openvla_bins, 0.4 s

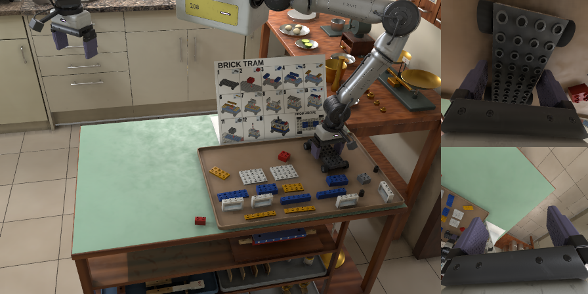R -393 -270 1181, -4 79 61, -88 -31 36, 94. L 370 14 1512, -4 79 61, -95 16 -27, 78. Base. Camera 958, 4 -79 -61

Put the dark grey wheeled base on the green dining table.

128 128 128 128 128 128 255 128 128 128 128 128 128 143 128 128 128
